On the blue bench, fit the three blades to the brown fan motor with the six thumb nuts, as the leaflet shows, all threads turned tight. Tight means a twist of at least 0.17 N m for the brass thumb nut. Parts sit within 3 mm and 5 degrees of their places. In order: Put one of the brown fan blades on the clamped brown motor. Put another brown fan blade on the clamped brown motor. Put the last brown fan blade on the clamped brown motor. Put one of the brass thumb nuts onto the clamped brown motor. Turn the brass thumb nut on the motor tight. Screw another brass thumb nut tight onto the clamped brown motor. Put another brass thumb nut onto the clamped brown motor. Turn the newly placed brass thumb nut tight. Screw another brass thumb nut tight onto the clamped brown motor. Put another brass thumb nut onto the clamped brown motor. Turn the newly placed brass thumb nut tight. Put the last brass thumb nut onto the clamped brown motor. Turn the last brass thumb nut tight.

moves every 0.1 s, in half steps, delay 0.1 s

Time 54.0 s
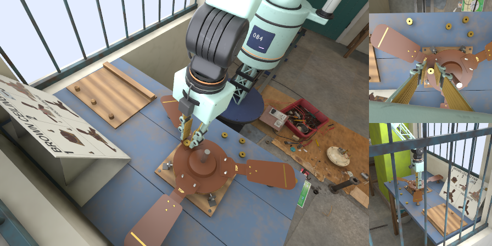C554 R519629330501600500570499429028e562462401

R472502464
R504502476
R530500502
R539500528
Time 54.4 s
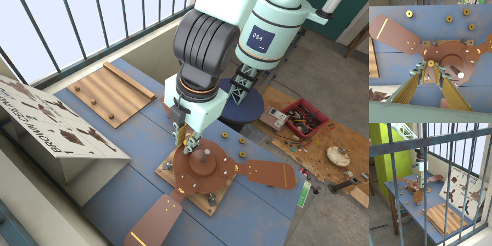C554 R515629325501600501570500428027e561467399

R524500534
R494500525
R468500497
R459500471
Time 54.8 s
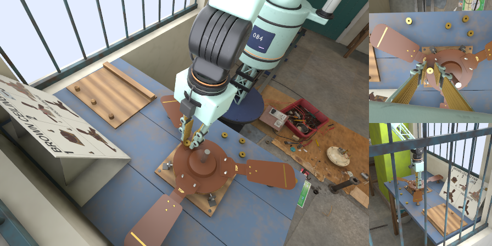C554 R519629330500600499570500429028e563462401

R476500466
R504500476
R534500504
R541500529
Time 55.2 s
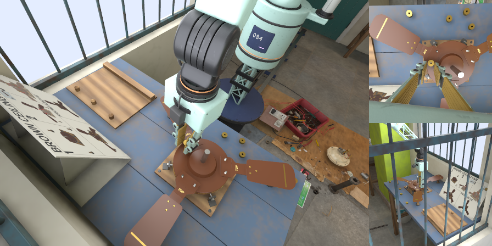C554 R515629324501600501570500428027e561467399

R525500536
R496498524
R469500496
R459500471
